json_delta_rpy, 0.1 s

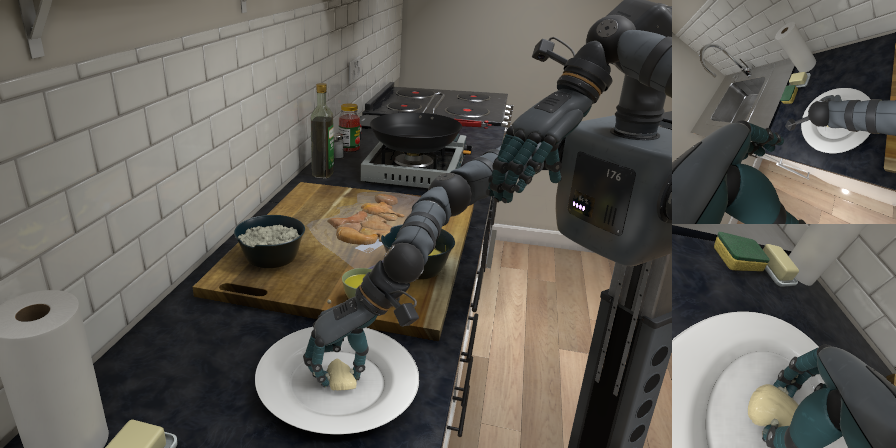R 639 -26 23, 1 -1 -100, 94 -34 1, 35, tips 14 17 125, 24 67 126, 7 67 126, -9 40 65, -21 39 59. L 378 72 348, 0 0 -100, -100 0 0, 96, tips 15 12 123, 21 -106 124, 4 -106 125, -13 -107 122, -28 -104 102. Camera 982 644 655, -41 -80 -43, -89 46 -1

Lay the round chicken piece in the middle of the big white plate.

{"right": {"position": {"x": 0.0, "y": -0.6, "z": -0.1}, "grip": 0.20}}
